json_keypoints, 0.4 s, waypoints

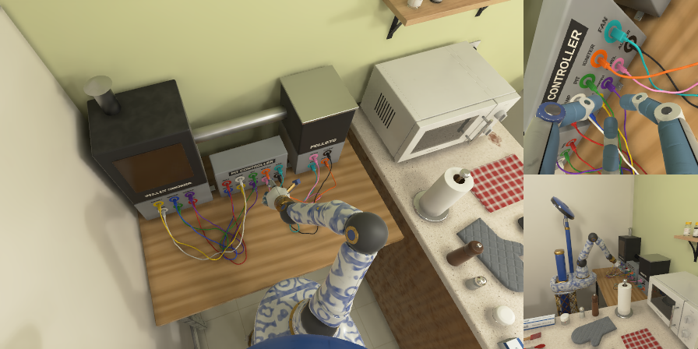R 553 -27 180, 72 1 -70, -70 0 -72, 24, tips 0 -20 147, 18 10 147, -17 10 146. Base. Camera 9 180 1335, 47 -15 -87, -32 -95 -1
{"arm": {"points": [467.3, -28.8, 263.3, 568.9, -27.4, 195.7, 538.1, -27.2, 163.9], "thumb": [0.0, -19.8, 146.6], "index": [17.8, 10.5, 146.8], "middle": [-17.2, 10.0, 146.4]}, "base": [0.0, 0.0, 0.000]}

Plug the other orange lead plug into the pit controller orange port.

{"arm": {"points": [408.5, -161.0, 269.9, 503.5, -160.0, 193.4, 469.9, -160.0, 164.4], "thumb": [0.0, -19.3, 146.6], "index": [18.0, 10.5, 146.4], "middle": [-18.0, 10.1, 146.4]}, "base": [0.1, 0.0, 0.000]}
